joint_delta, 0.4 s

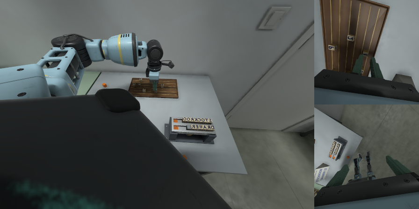R joints 147 35 -74 102 -58 115 -102, 402 -158 394, 0 0 -100, 0 -100 0, 110. L joints 110 73 -87 105 86 -86 -12, 468 423 61, 0 0 -100, -69 -72 0, 22. Torso joints 382. Base. Head 50 51. Camera 173 58 478, 41 48 -78, 76 -65 0

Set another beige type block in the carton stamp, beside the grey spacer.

L495499499499496505500500 B500500500 E499500
